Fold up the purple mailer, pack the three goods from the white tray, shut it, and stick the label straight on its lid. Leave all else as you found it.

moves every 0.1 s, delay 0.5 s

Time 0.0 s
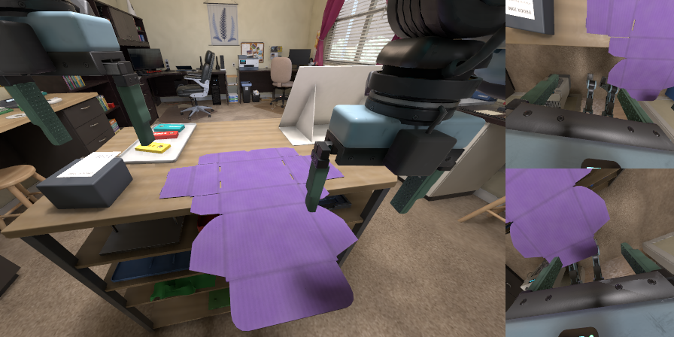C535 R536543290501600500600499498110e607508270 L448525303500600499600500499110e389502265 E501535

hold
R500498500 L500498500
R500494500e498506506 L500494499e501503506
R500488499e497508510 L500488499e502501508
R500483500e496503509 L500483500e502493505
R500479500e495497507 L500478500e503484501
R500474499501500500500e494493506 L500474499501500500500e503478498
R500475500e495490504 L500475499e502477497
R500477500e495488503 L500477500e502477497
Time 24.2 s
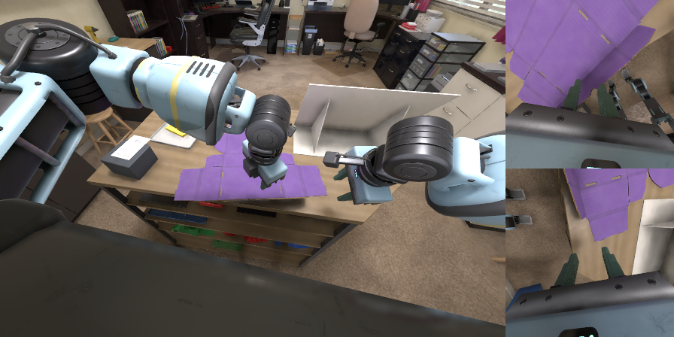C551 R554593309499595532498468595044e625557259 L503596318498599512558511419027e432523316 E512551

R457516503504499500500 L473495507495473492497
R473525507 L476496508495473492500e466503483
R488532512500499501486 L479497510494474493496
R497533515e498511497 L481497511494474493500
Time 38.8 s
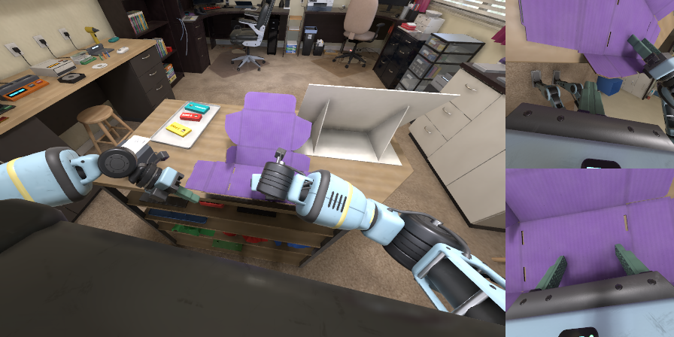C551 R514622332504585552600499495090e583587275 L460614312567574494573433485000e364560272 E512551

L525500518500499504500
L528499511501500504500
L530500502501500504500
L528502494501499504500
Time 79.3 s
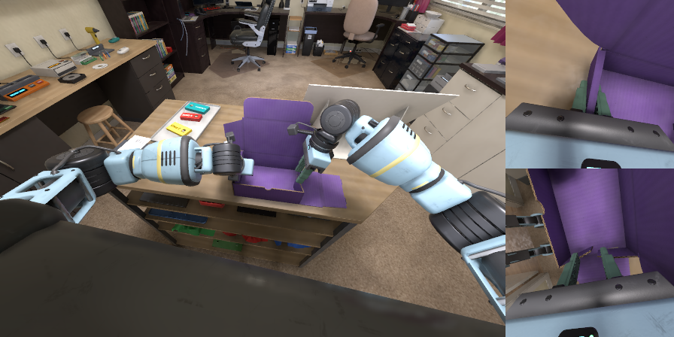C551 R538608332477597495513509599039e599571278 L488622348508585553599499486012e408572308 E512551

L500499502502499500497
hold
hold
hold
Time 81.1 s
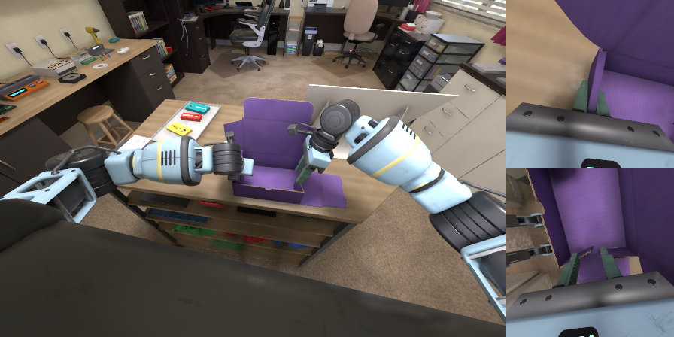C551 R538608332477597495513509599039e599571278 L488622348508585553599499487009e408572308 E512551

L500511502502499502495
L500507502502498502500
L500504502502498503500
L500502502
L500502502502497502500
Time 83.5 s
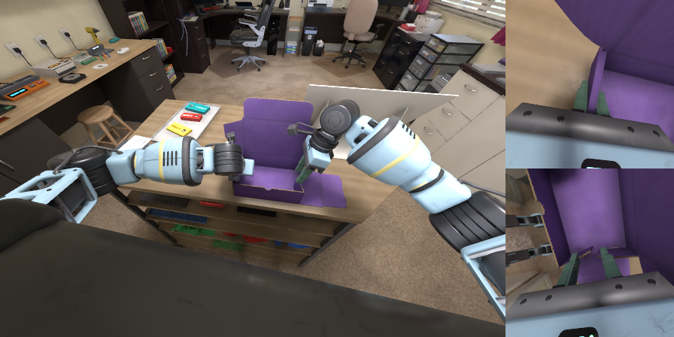C551 R538608332477597494513509599039e599571278 L488622348506585553599501487009e409572308 E512551

R534487500489537506500 L499513506
R536489500488538507490 L500510505504500500495
R537492500488539507500 L500507505504500500495
R535496500489538506500 L501505505504500499495
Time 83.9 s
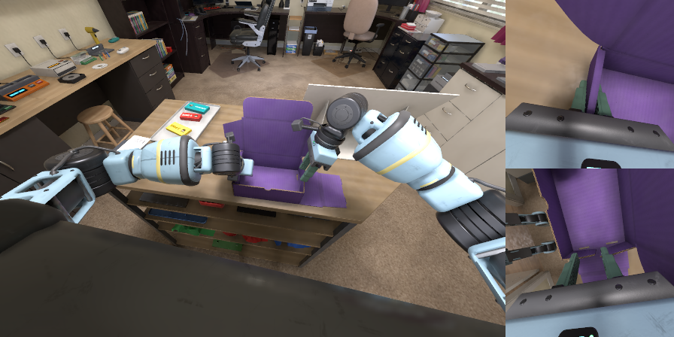C551 R541601330477597494517510598032e602568276 L488622347509585551599499485013e408572307 E512551

R535503499489534507497e523502476
R535510497489530509496
R535518497489527511500
R534522498489527511495 L499506502502500498500
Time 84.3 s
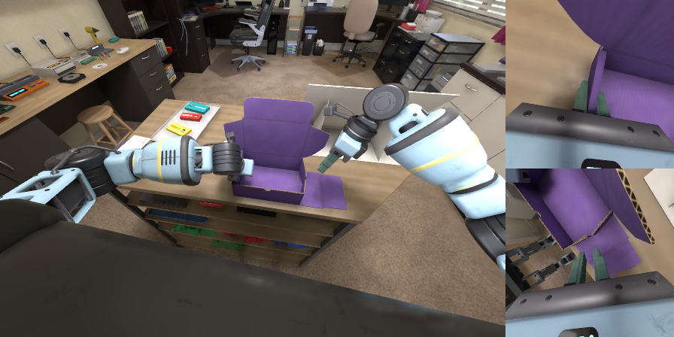C551 R556595329465594496564527572011e613569268 L488622347508586551599500485009e408572307 E512551

R532526498489526511500 L499506502502500495500e493501497
R528527498490524511500 L499505502502500494500
R518530499494516510500 L499505502502500493500
R507531500498506508500 L499505502502500493500
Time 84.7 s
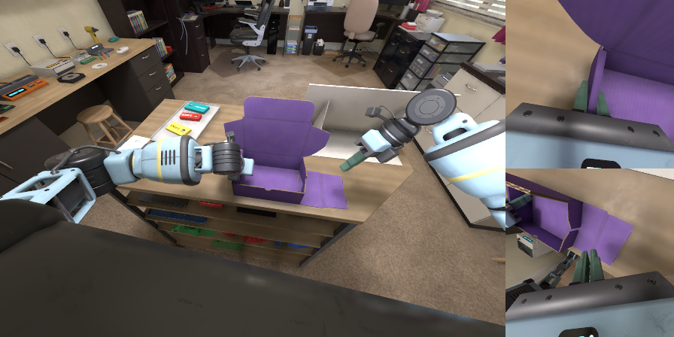C551 R571596328454589501585544529004e622571256 L488622347508585552599500485009e408572307 E512551

R497532501500501507500 L500505502502500495500
R491528502501500506500
R485519503
R481510503
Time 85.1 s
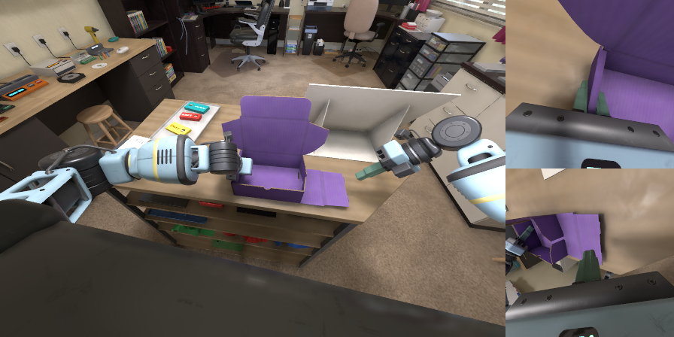C551 R584606327441581508580559491000e626576246 L488621347513585551599494486009e404571305 E512551

R486504502
hold
hold
hold
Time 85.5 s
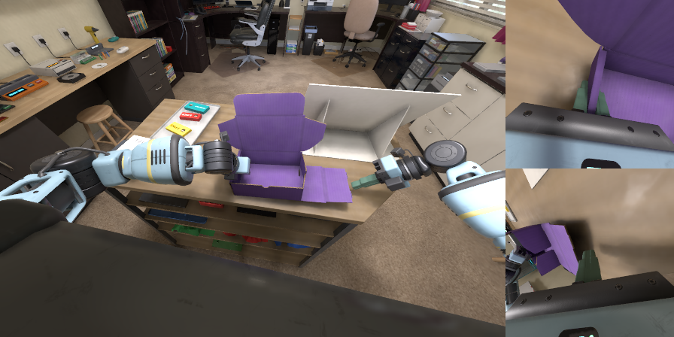C551 R582618327434574510574567489000e623582245 L488621347517585550598488485009e403572305 E512551

hold
L500505502503499499500
R501502500
hold
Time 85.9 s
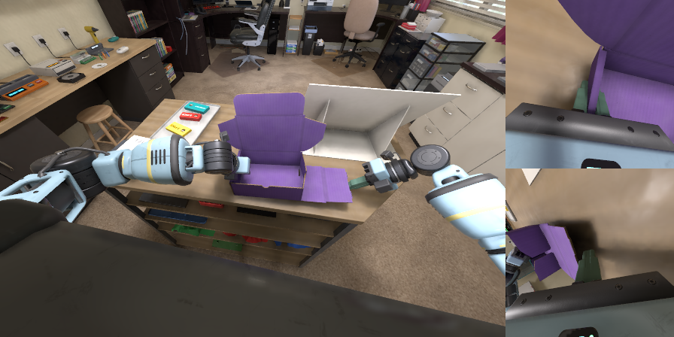C551 R577620328434574510574567489000e622583246 L488621347517585550598488485009e403572305 E512551

hold
hold
R495494500 L500505502503500500500
R489487501e502495501 L500505502503500502500
R487484502501500500500e502494502 L500505502504500504500
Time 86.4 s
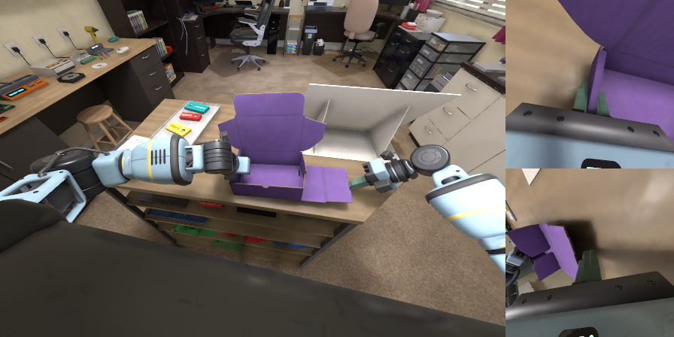C551 R578620327434574510574567489000e622583246 L488621347517585550598488486009e403572305 E512551

R487485502502500500500 L500505502504500506500
R486486502502500500500 L500505502504500506500
R486485502502500500500 L500505502504500506500
R486484502503500500500 L500505502
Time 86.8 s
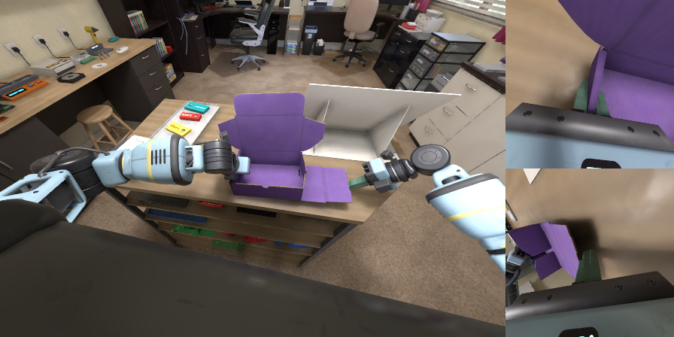C551 R576618327434574510574567489000e622583246 L488621347517585550598489486009e403572305 E512551

R486483503503500500500
R484483503503500499500
R483485503503500499500
R482487503502500499500
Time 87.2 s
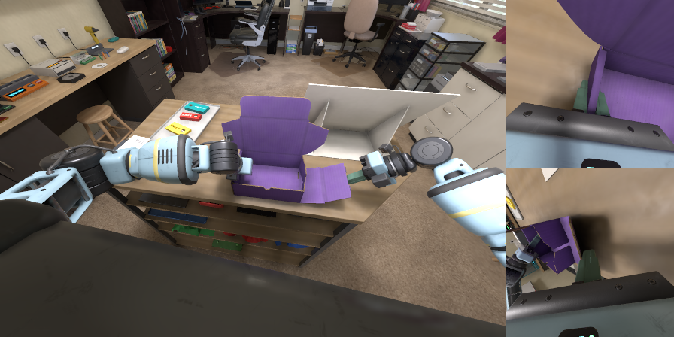C551 R571612328434574512574567491000e622581247 L488622347510585551599497486009e406571306 E512551

R483488503502500499500
R489493502
hold
hold
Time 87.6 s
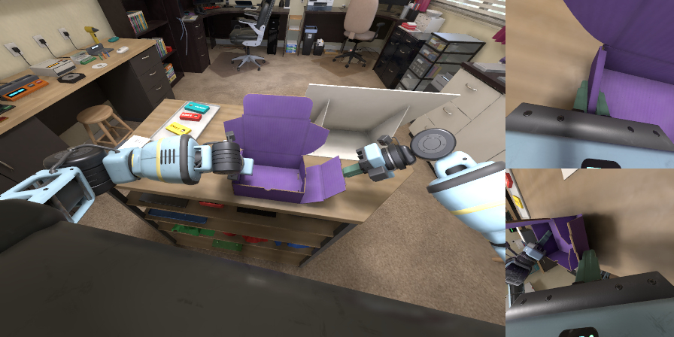C551 R564603329435574516575566494000e622579249 L488622347508585551599499485009e407571307 E512551

hold
R491494502501500498500
R482489503503501497500
R476489504503502498500
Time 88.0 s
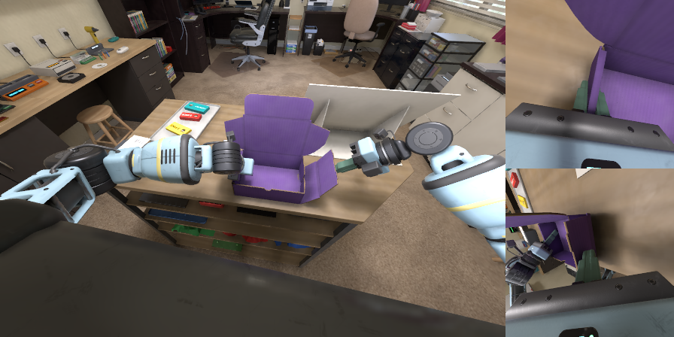C551 R559600330436575518575566495000e621579251 L488622347508585551599499485009e408571307 E512551

R476493504503502498512
R478497505503501498500
R479501505503500497540
R485511506503500496540
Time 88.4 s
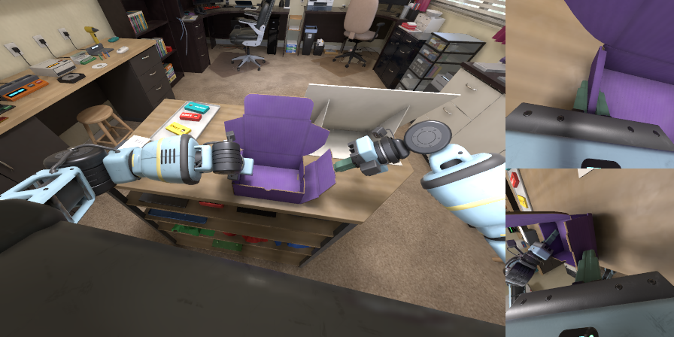C551 R557598330437576519576564496000e620579251 L488622347508585551599500485009e407571307 E512551

R489520506503501495540
R490523507503502493538
R487521507504502491500
R486520509508504485486
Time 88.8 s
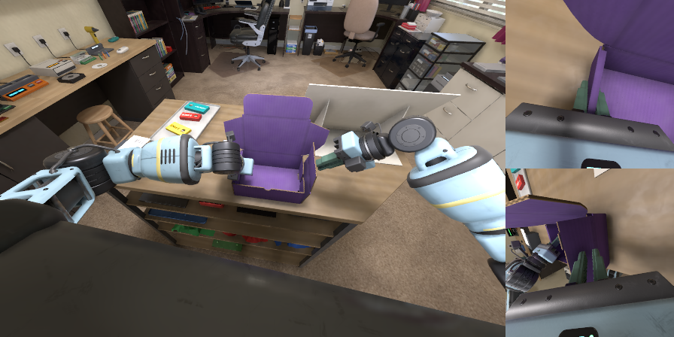C551 R546596332441577524579561498025e617579257 L488622347508585551599499485009e407571307 E512551

R487519510511507478467
R493521509512510472500
R500522508512513470478
R505519508509512474500
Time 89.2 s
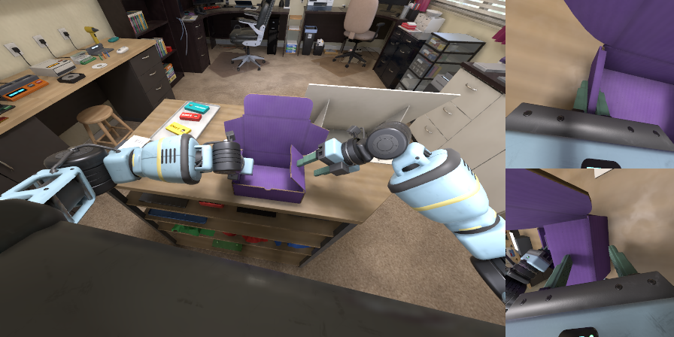C551 R541604335449581530585553499077e613581259 L488622347507586551599500486009e407571307 E512551

R505519509505510482493
R507516507503507489500
R506514504501504493488
R506510502500502496500
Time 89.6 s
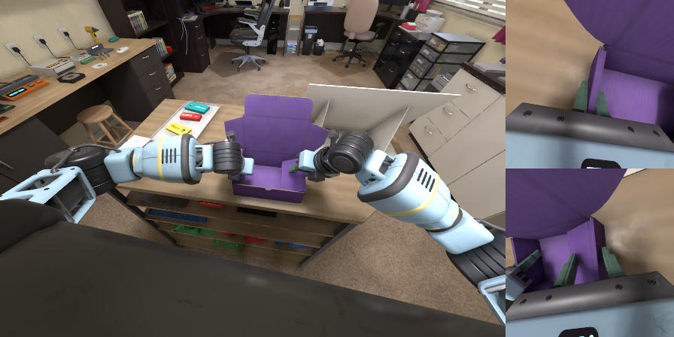C551 R539612338486586548598519493037e605582266 L488622348507586551599500486009e408571307 E512551

R507510501499502497490
R510510500499502497490e503499499
R512510500499503497490
R512510500
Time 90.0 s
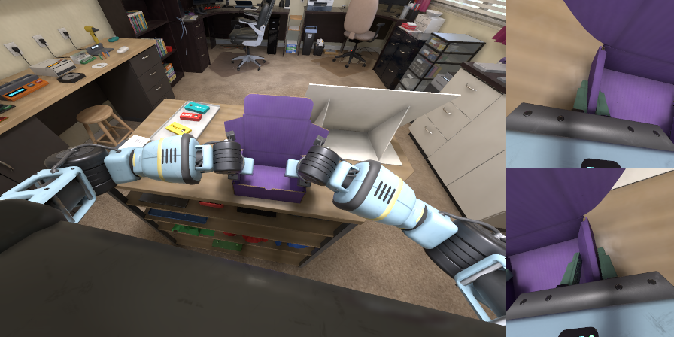C551 R540617340508584554599501484026e599583269 L488622347507586551599500486009e408571307 E512551

R511509500498503495490
R511509500497503495490 L500505501
R511508500497503495490
hold
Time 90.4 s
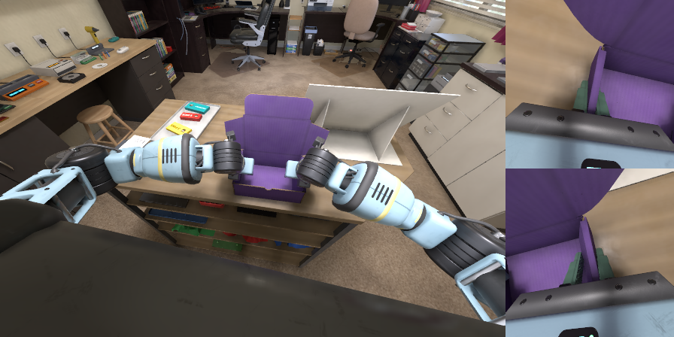C551 R541617340508583555599501484024e600583269 L488622348507586551599500486009e408571307 E512551

R510507501
hold
hold
R510505501
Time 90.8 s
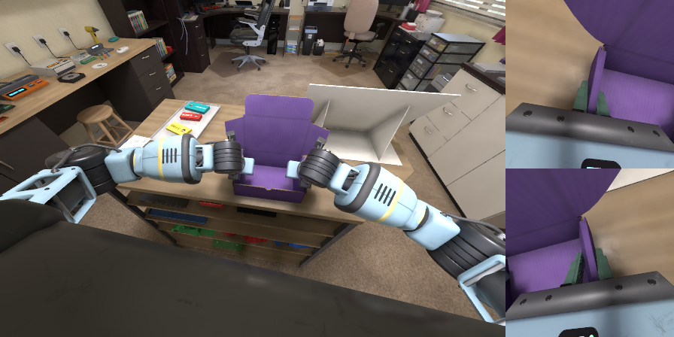C551 R541617340508583555599502483022e601582269 L488622348507586551599500486009e408571307 E512551

R510502501
R509500501498502497500
R507499501499502497491
R506498502499501498492
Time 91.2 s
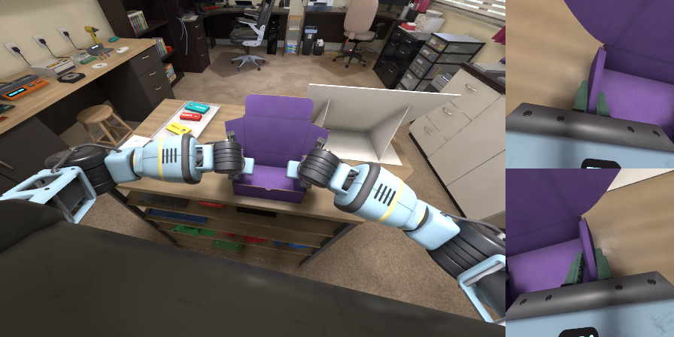C551 R541617340508583555599501483021e601582269 L488622348508586551599500486009e408571307 E512551

R505499502499501498492
R504500502499501498494
R503500501499502499495
R503500501499502499495
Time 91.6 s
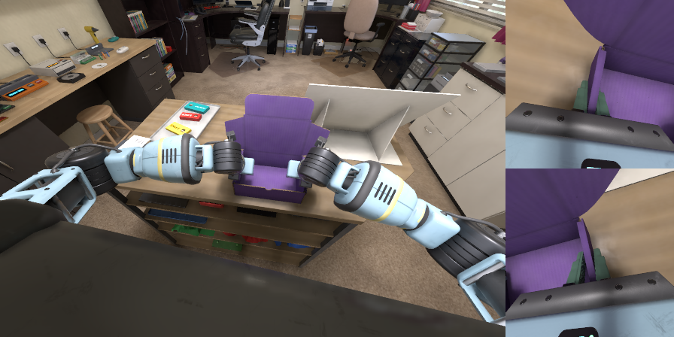C551 R542617339511584554598499482016e601582269 L488622347508586551599499486009e408571307 E512551

R503501501499502499495
hold
hold
R503504502
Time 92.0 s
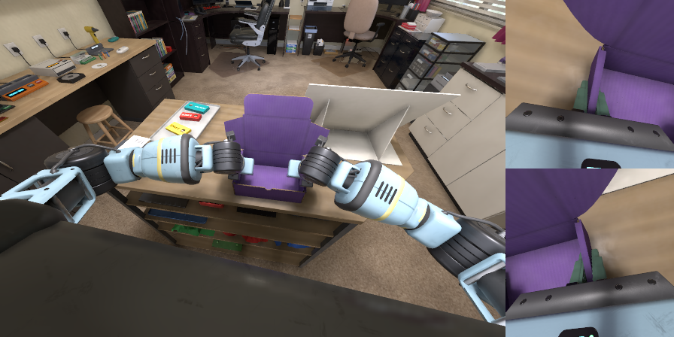C551 R543616340511584554599498483009e601582269 L488622347508586551599499486009e408571307 E512551

R503508502
R503511501
R503513501499503499504
R503515501
R503516501
R503516501499502498504
R503516500
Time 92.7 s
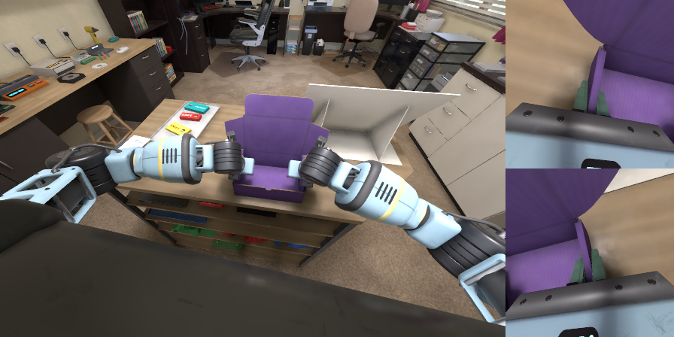C551 R543617340510584554599499484009e601582269 L488622348507586551599500486009e408571307 E512551

R503516500
R503517500
R503518500
R503518500
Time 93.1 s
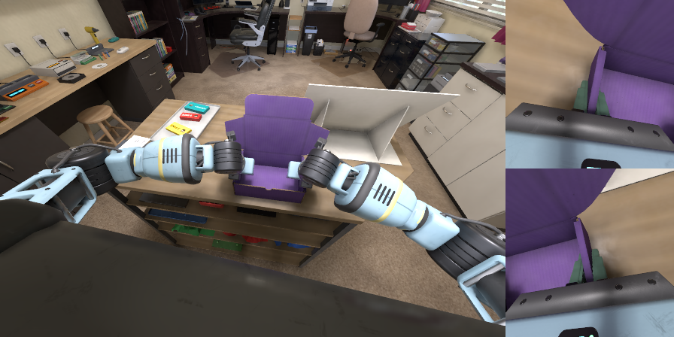C551 R543619340510583554599499483010e601583268 L488622348507586551599500486009e408571307 E512551

R503518501
hold
hold
hold
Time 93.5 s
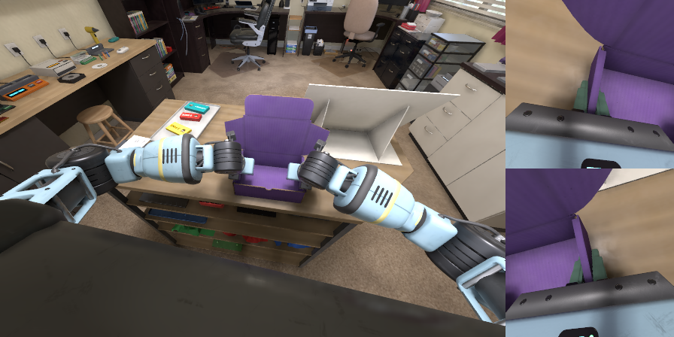C551 R543620340510583554599499483010e600584268 L488622348507586551599500486009e408571308 E512551

hold
R503511501500501499500 L500503501502500500500
R502504500e502499499 L501501502
R502495500501500500500e503495501 L501494502501500500500
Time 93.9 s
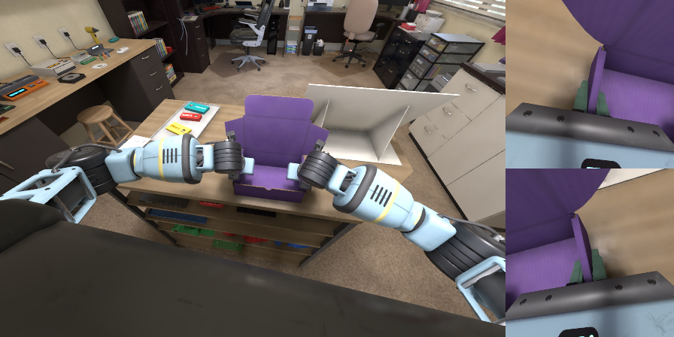C551 R543621340510584553599499483010e600584269 L488622348507586551599500486009e408571308 E512551

R501485500e503492503 L501485502
R501476500 L500477501
R500474500 L499476499
R500484500 L499485499
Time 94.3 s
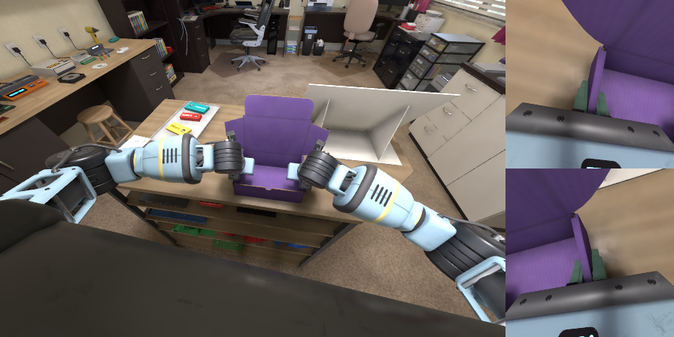C551 R543621340510584553599499483010e601583268 L488622347507586551599500486009e408571307 E512551

hold
R501501500500501500504 L500501500499500500500
L500501500
hold
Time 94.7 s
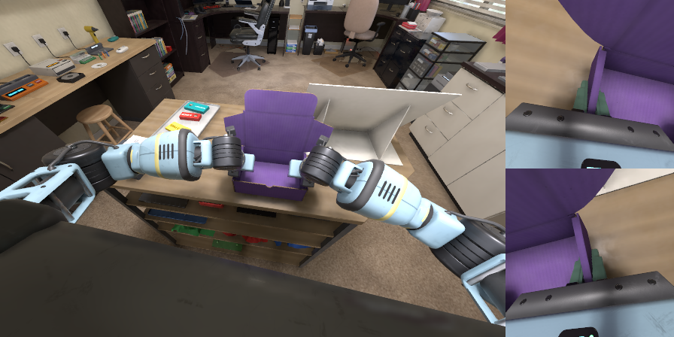C551 R543613339510584554599499484010e602579270 L489614348508585552599500485009e408568308 E512551

hold
B500501498
B501505490
B503511479
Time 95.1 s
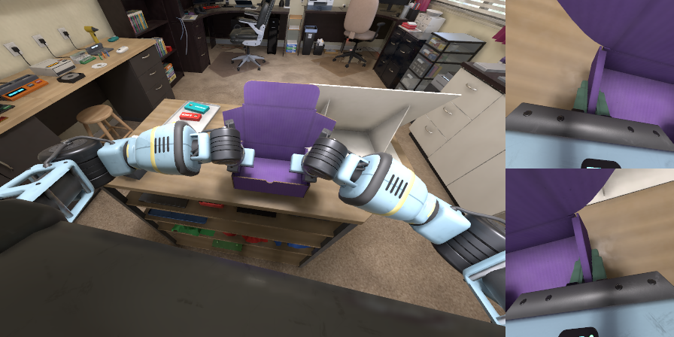C551 R543611339509584553599499484009e602579270 L489612348508585552599500485009e408567308 E512551

B504517468
B506522459
B507526451
B508529444
B509532438
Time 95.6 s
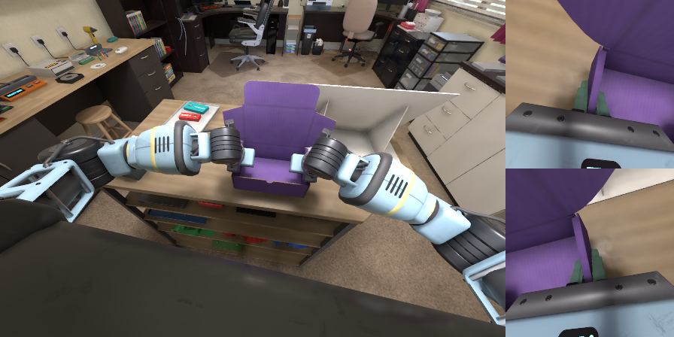C551 R543611339509584553599500484009e601579269 L488612348508585552599500485009e408567310 E512551

B510534434
B511536431
B511536430
B510535432
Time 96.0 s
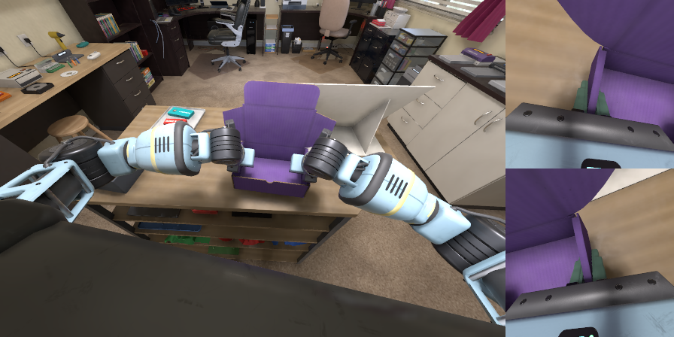C551 R543611339509584553599500484009e602579270 L489612348508585552599500485009e408567309 E512551

B510534435
B509531440
B508528446
B506524454
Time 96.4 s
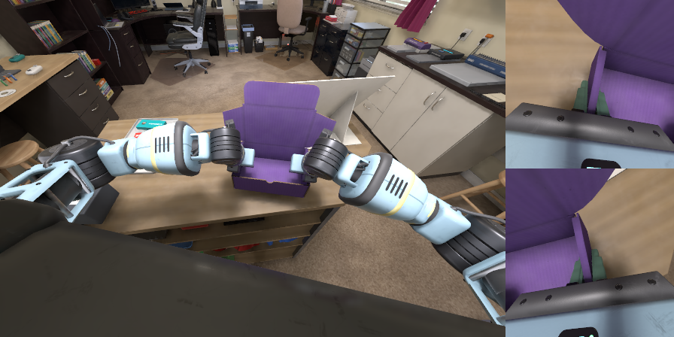C551 R543611339509584553599500484009e602579270 L489612348508585552599500485009e408567309 E512551

B505519464
B504513473
B502508484
hold
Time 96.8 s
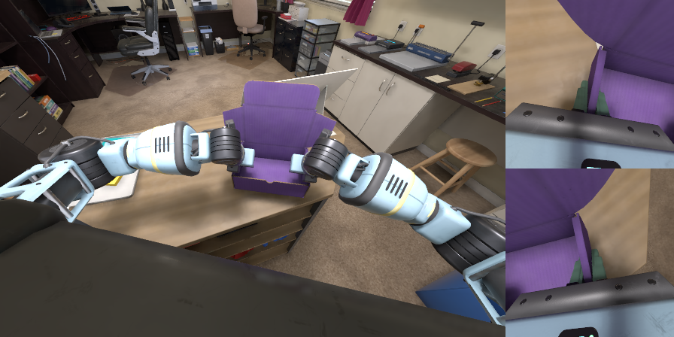C551 R543611339509584553599499484009e602579268 L489612348508585552599499485009e409567311 E512551

hold
R480502500500499500500 L480502497500499500500 B500500500
R460505501500497500500 L459505496500497500500
R449507502500497500500 L448507496500496500500
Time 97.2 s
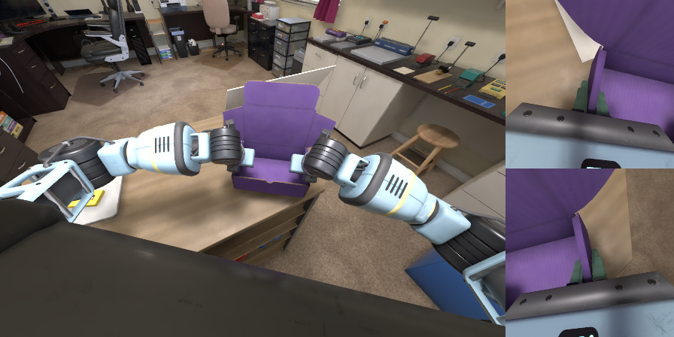C551 R543611339509584553599499484009e602579269 L489612348508585552599499485009e408567309 E512551

R451507502500497500500 L450507495500496500500e459493478
R457510501500497500500 L457510495500496500500
R465514501500497500500e473504508 L465514496500497500500
R478518500e484505503 L478517498
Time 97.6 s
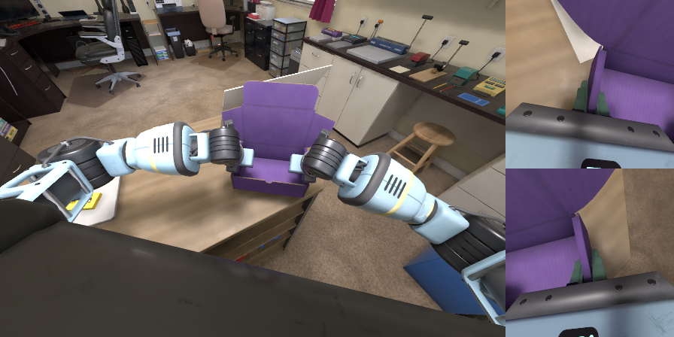C551 R537612340508584553599500485009e595580273 L482613347507585552599500487009e399567305 E512551

R490517500 L490516499
R498510500 L498510499
hold
L500503500
